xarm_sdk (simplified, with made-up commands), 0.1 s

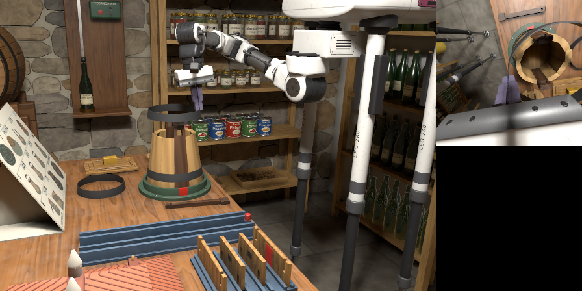R 578 -71 262, -14 0 -99, 99 1 -14, 2. Base. Camera 935 1109 502, -33 -90 -29, -94 33 2
arm.set_servo_cartesian([578.1, -71.2, 262.0, -172.1, 0.0, 90.6])
arm.set_gripper_position(15)
base.move(0.0, 0.0, 0.0)

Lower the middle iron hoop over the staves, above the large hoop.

arm.set_servo_cartesian([577.9, -71.2, 250.0, -172.8, -0.1, 90.6])
arm.set_gripper_position(0)
base.move(0.1, 0.1, 0.0)
